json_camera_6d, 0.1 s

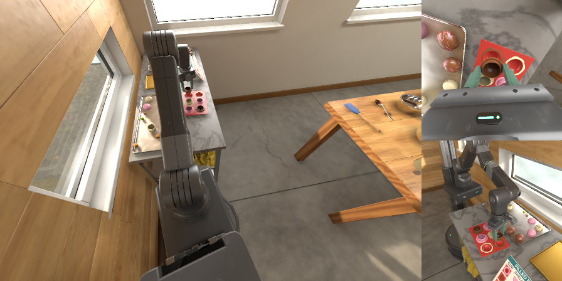R -152 -346 977, 0 57 82, 86 -42 29, 50. Base. Camera 692, 0 -56 -83
{"arm": {"position": [-0.152, -0.346, 0.977], "rotation": [-0.509, -0.709, 0.487, 0.861, -0.418, 0.291], "gripper": 0.050}, "base": [0.000, 0.000, 0.000]}

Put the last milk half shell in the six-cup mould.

{"arm": {"position": [-0.152, -0.344, 0.986], "rotation": [-0.509, -0.712, 0.484, 0.861, -0.419, 0.289], "gripper": 0.047}, "base": [0.000, 0.000, 0.000]}
